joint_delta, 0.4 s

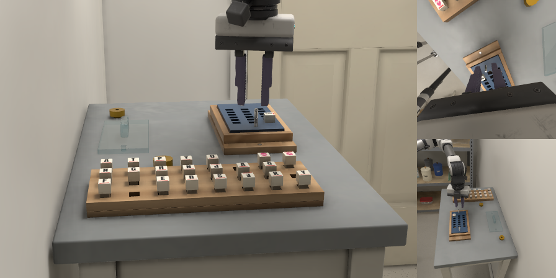R joints -25 102 91 124 81 82 26, 556 -246 941, 0 -1 -100, 82 -57 1, 24. Torso joints 651. Base. Camera 1052 552 1168, -44 -84 -30, -88 47 0

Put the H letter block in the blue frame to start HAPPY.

R432471499406515534999500 B500500500
